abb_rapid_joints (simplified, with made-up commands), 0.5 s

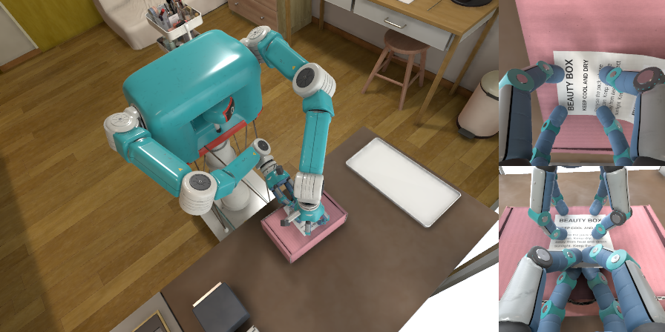R joints 88 9 -99 101 18 -105 -103, 480 21 851, 93 -9 -35, -31 -69 -66, 2, tips 0 -9 121, 8 0 123, 0 7 123, -7 0 124. L joints 105 15 -108 55 119 -67 94, 554 17 845, 4 0 -100, -75 -66 -3, 48, tips 0 31 123, 31 0 123, 0 -31 123, -31 0 123. Torso joints 367. Base. Camera 810 -261 1739, -51 25 -82, 61 78 -14
T_ROB_R: MoveAbsJ [87.7,9.0,-99.4,100.7,17.6,-105.4,-102.7], v10, fine, tool0;
T_ROB_R: g_MoveTo 2.0;
T_ROB_R: Set_thumb [0.0,-8.6,121.2];
T_ROB_R: Set_index [8.3,0.0,123.2];
T_ROB_R: Set_middle [0.0,6.8,123.1];
T_ROB_R: Set_ring [-6.7,0.0,123.7];
T_ROB_L: MoveAbsJ [105.4,15.3,-107.9,55.3,119.2,-67.3,94.2], v10, fine, tool0;
T_ROB_L: g_MoveTo 48.0;
T_ROB_L: Set_thumb [0.0,30.6,122.5];
T_ROB_L: Set_index [30.8,0.0,123.2];
T_ROB_L: Set_middle [0.0,-30.9,123.0];
T_ROB_L: Set_ring [-31.0,0.0,122.6];
Set_torso [367.1];
Set_base [0.0,0.0,0.0];

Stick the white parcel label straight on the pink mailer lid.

T_ROB_R: MoveAbsJ [87.9,8.9,-99.3,100.6,17.4,-105.6,-102.8], v10, fine, tool0;
T_ROB_R: g_MoveTo 6.8;
T_ROB_R: Set_thumb [0.0,-11.3,120.5];
T_ROB_R: Set_index [10.8,0.0,122.5];
T_ROB_R: Set_middle [0.0,9.2,122.4];
T_ROB_R: Set_ring [-9.2,0.0,123.0];
T_ROB_L: MoveAbsJ [104.7,15.0,-108.5,55.4,118.6,-66.5,94.6], v20, fine, tool0;
T_ROB_L: g_MoveTo 49.5;
T_ROB_L: Set_thumb [0.0,31.8,123.5];
T_ROB_L: Set_index [31.2,0.0,123.3];
T_ROB_L: Set_middle [0.0,-31.2,123.0];
T_ROB_L: Set_ring [-31.1,0.0,123.2];
